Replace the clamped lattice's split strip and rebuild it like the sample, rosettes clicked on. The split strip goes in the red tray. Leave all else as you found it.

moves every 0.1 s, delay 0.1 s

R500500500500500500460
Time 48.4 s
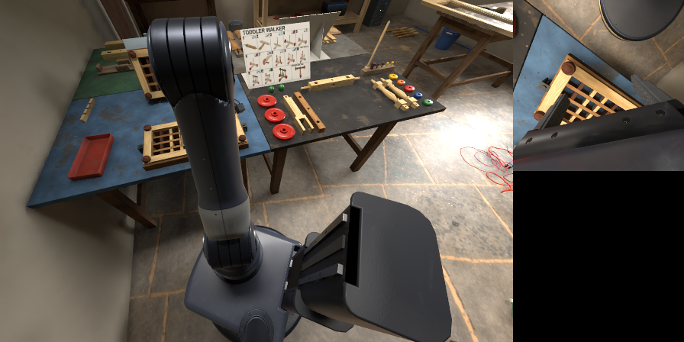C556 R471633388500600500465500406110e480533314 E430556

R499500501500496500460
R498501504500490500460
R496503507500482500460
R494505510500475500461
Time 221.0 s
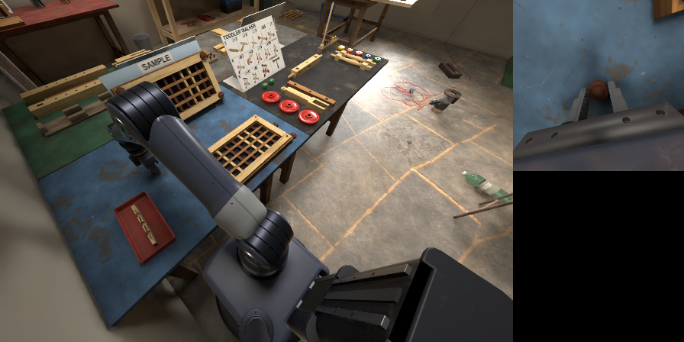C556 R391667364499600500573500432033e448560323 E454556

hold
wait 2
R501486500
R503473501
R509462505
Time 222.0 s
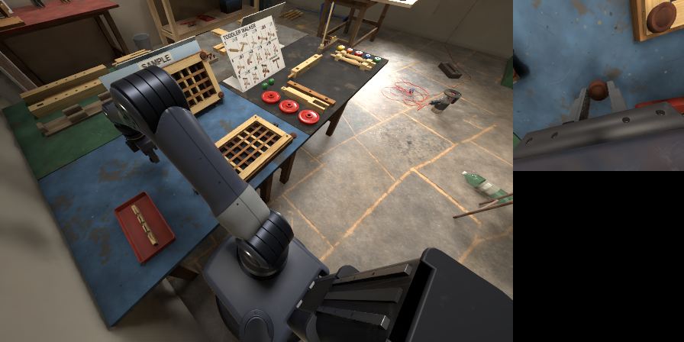C556 R398650369499600500573501432033e456551321 E454556

R543497530
R543499530
R545499530
R545499530
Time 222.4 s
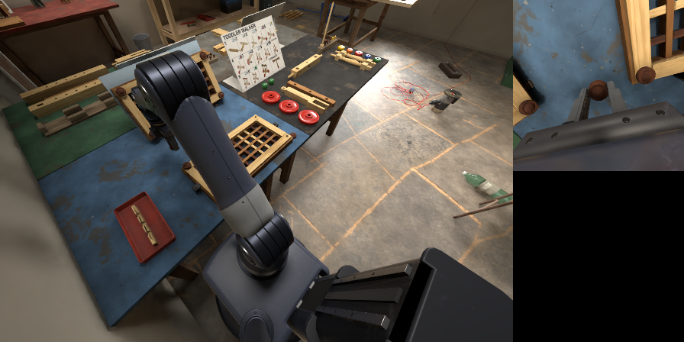C556 R417647382499600500573501432033e466548326 E454556

R544500530
R543500529
R544499530
R543499529
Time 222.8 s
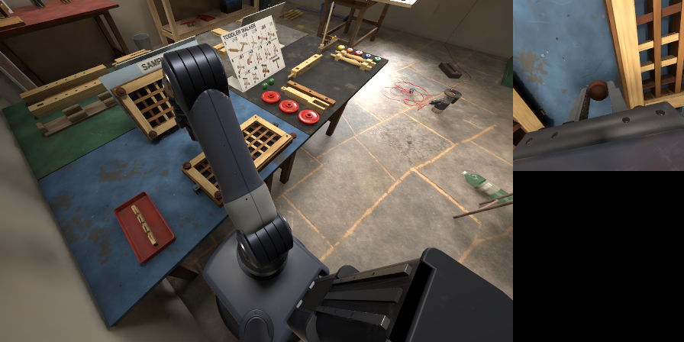C556 R437647396499600500573501432033e475548332 E454556

R544499529
R544500530
R544500530
R544499530
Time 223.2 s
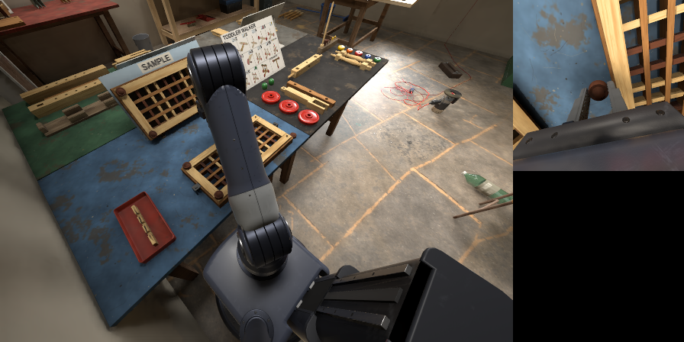C556 R456647409499600500573501432033e483550338 E454556

R544499530
R544499529
R544500529
R543500530
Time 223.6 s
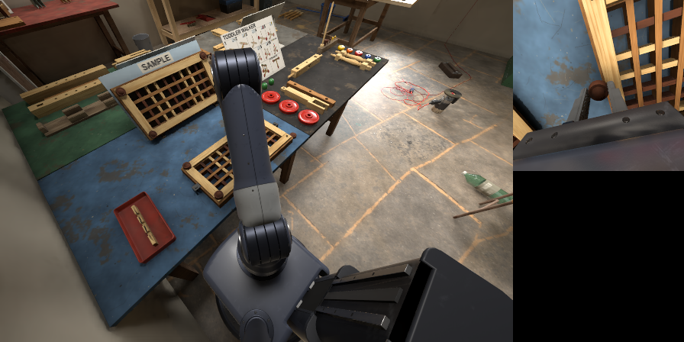C556 R475647422499600500573501432033e491555346 E454556

R542500529
R540503527
R537507524
R524512516
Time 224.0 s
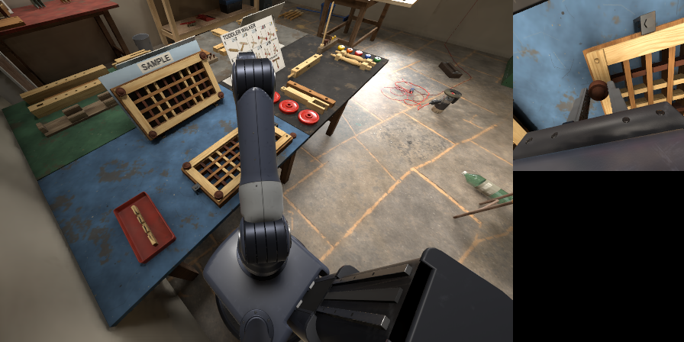C556 R494648435499600500573501432033e500564354 E454556

R511514507
R502508501
R501502499
hold
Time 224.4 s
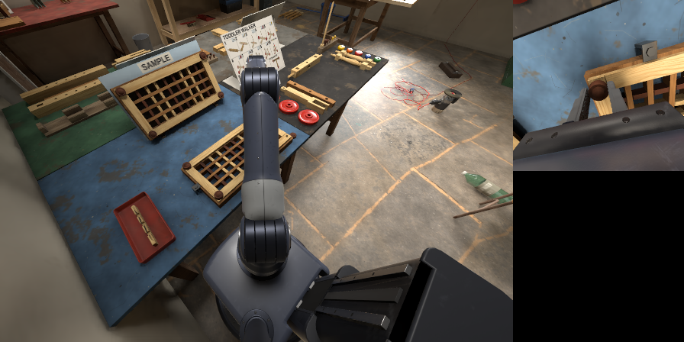C556 R500653439499600500573500432033e503569358 E454556

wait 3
R499499499
hold
R499498499
hold
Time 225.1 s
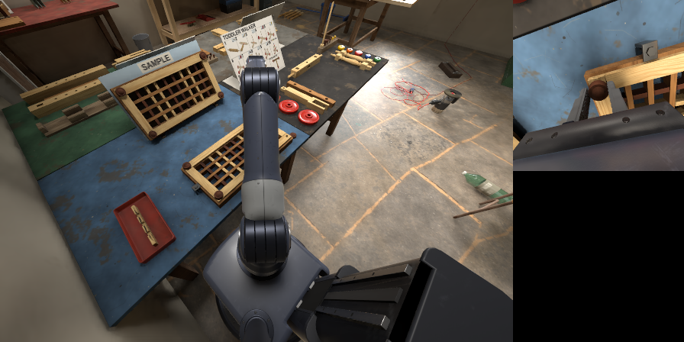C556 R500653439499600500573501432033e503569358 E454556

R500499499
hold
R500500499
R500501499
R500502499
R500503499
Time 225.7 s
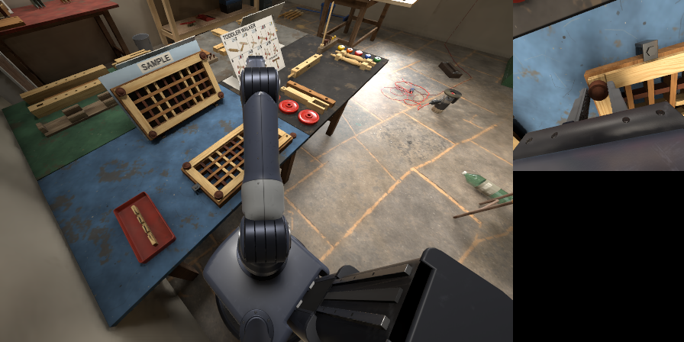C556 R500653439499600500573501432033e502569358 E454556

R501504499
R501504499
R500504499
R500504499
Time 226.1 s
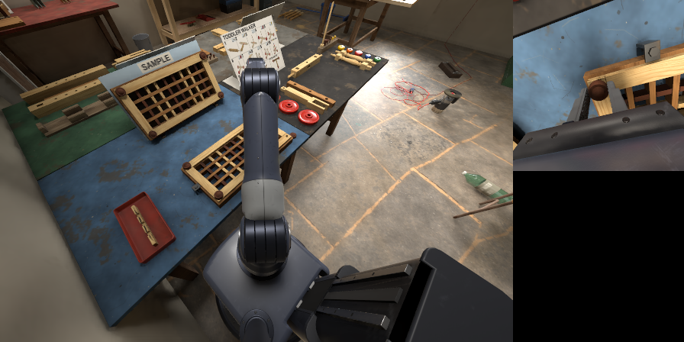C556 R500655439499600500573501432033e503570358 E454556

R500504499
R500504499
hold
R500503500
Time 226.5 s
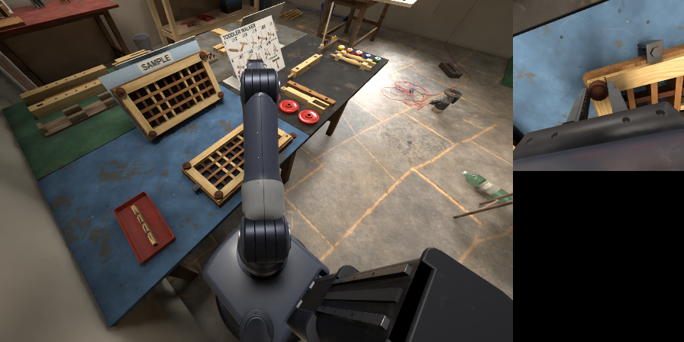C556 R500656439499600500573501432033e502570359 E454556

hold
hold
R500500500
R500498500
R500497500
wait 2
R500498500500500500515
R500498500500500500517
hold
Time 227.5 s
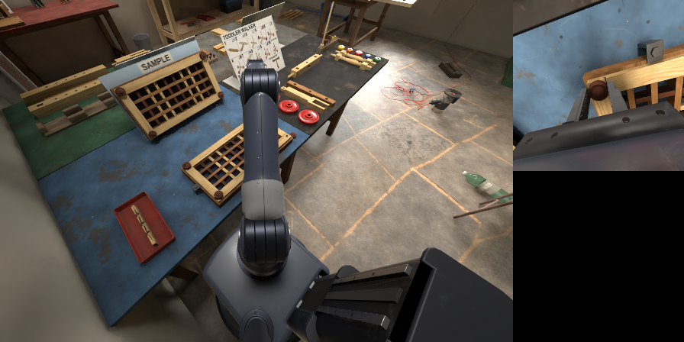C556 R500656439499600500574501432037e502570359 E454556

hold
hold
R500497499
R501488499
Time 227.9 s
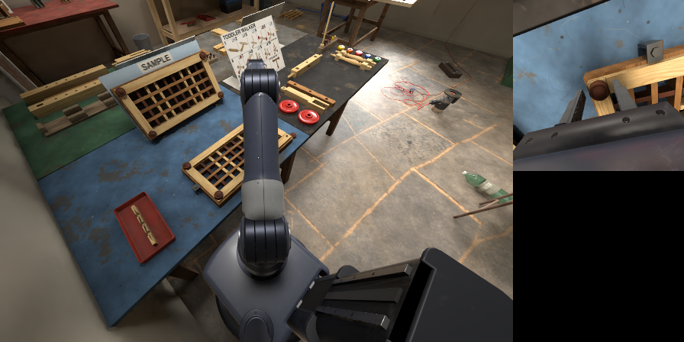C556 R500656439499600500574501432050e502571359 E454556

R503478497
R516478491
R531484484
R541491479
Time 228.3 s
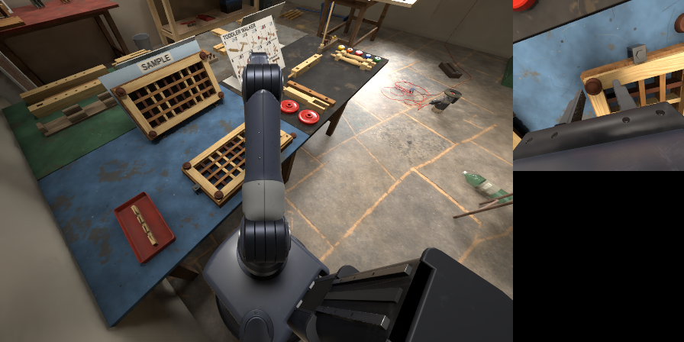C556 R505648437499600500574501432050e504566356 E454556

R544495478
R545498476
R546500476
R546501477
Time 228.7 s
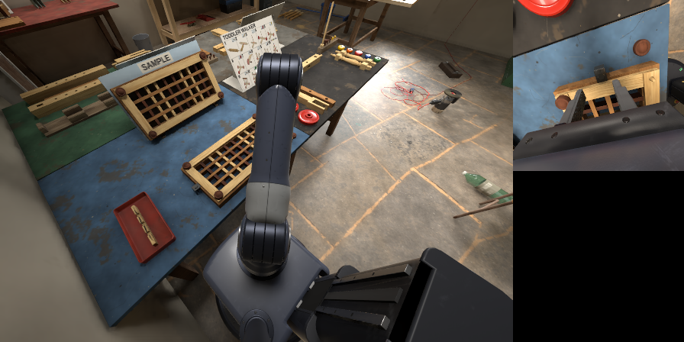C556 R524647427499600500574501432050e513558350 E454556

R544503478
R540510479
R533518482
R521522489
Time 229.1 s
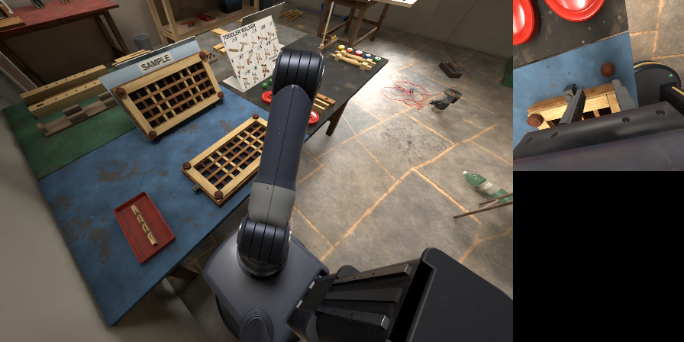C556 R543650418499600500573501432050e521554345 E454556

R508520495
R501511499
hold
hold
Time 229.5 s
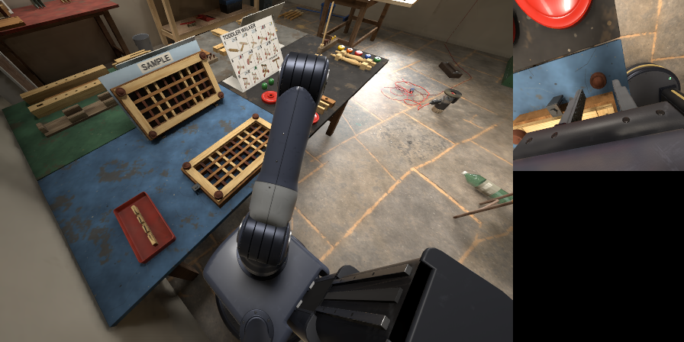C556 R546657416499600500573501432050e525557346 E454556

hold
R500507500
R500515500
R500518499
R500516499
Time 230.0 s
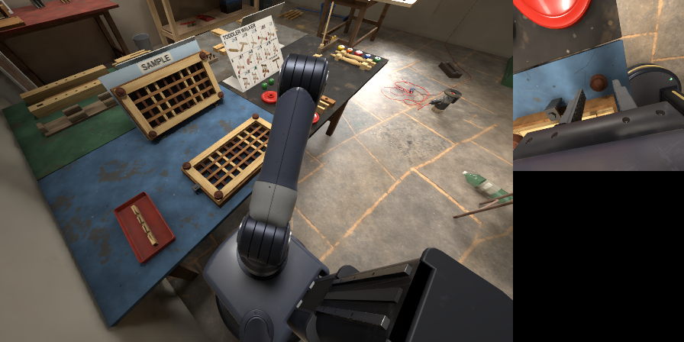C556 R547661416499600500573500432050e525558347 E454556

R500514499
R500509499
hold
hold
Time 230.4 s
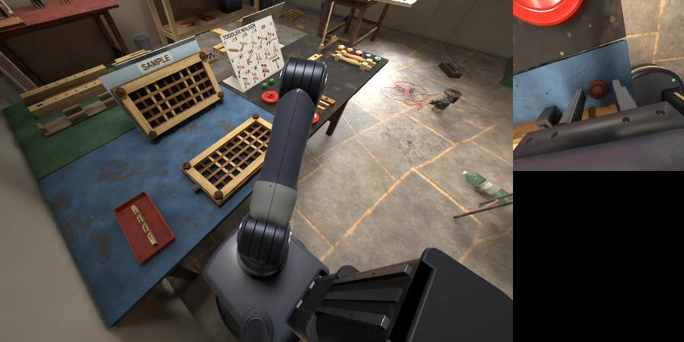C556 R547667416499600500573500432050e526561349 E454556

R499500500500500500470
hold
hold
hold
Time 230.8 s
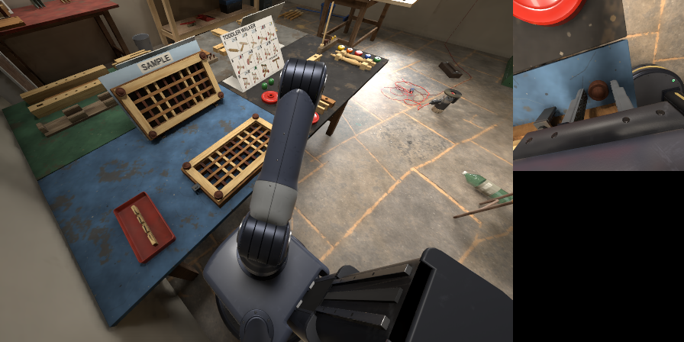C556 R546667416499600500573500432039e526561349 E454556

R500499499
hold
hold
hold
R500488499
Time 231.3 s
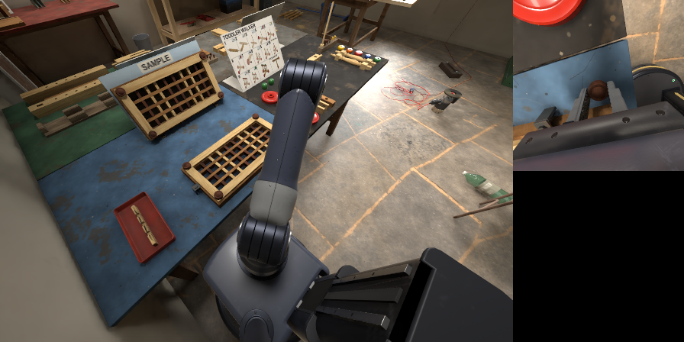C556 R547667416499600500573500432033e526561349 E454556

R500476499
R500467500
R498465498
R491467491
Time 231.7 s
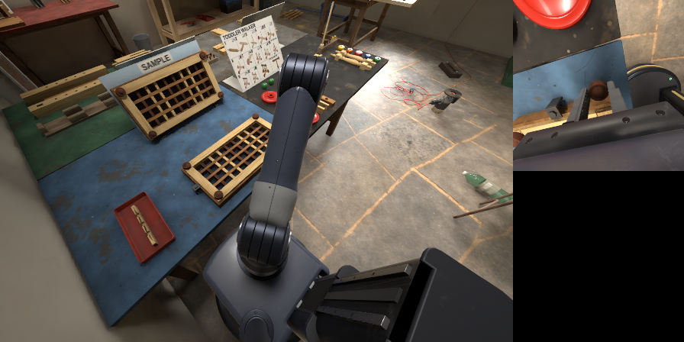C556 R547657416500600500573501432033e525557346 E454556

R484472483
R479486477
R478501475
R484511483
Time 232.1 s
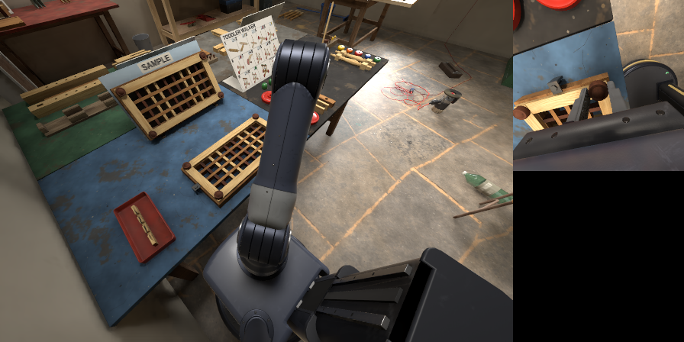C556 R539648408500600500573501432033e521548338 E454556

R493513493
R499510498
hold
hold
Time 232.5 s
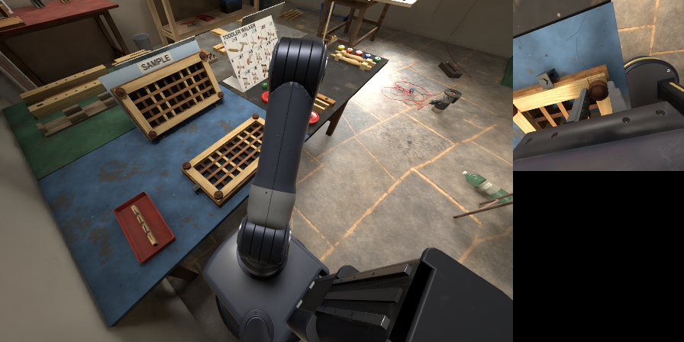C556 R536653405499600500573500432033e519547337 E454556

hold
R500500500
R500501500
R500503500
R500504500
R500504499
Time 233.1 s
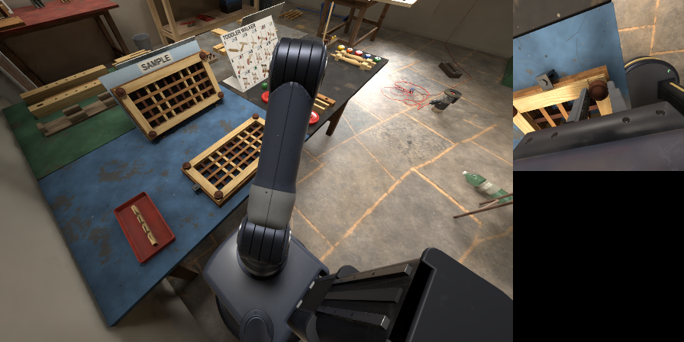C556 R536653406499600500573500432033e519547338 E454556

R500504499
R500504499
R500504499
R500504500
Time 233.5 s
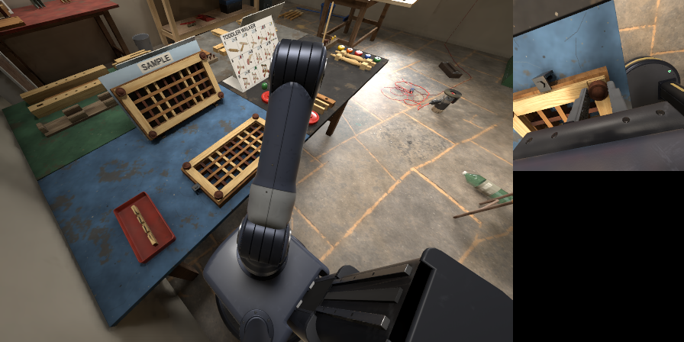C556 R537655405499600500573500432033e519548338 E454556

R500504500
R500503500
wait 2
R501501500
R501499500
hold
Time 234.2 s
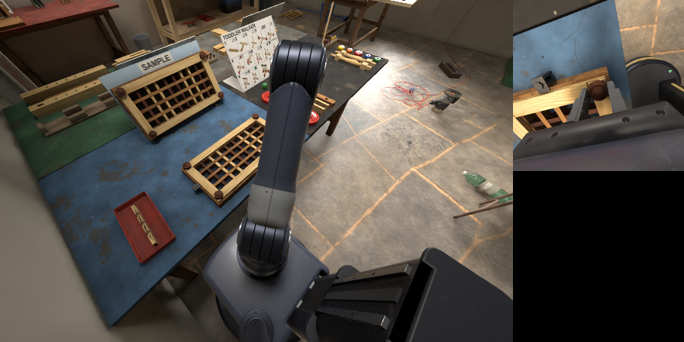C556 R536656406499600500573501432033e520549339 E454556

hold
R501498500501500500515
R501499500501500500508
hold
R500499499
